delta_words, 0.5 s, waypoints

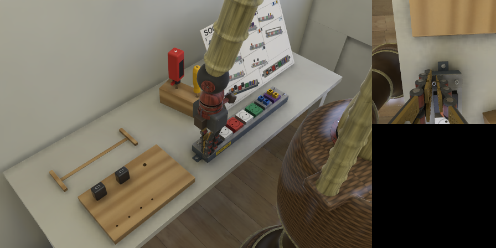R 67 827 693, -1 100 0, -68 0 73, 8. Base. Camera 879, 0 72 69, 100 0 0

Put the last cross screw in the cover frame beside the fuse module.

R down 3 close 8 B500500500
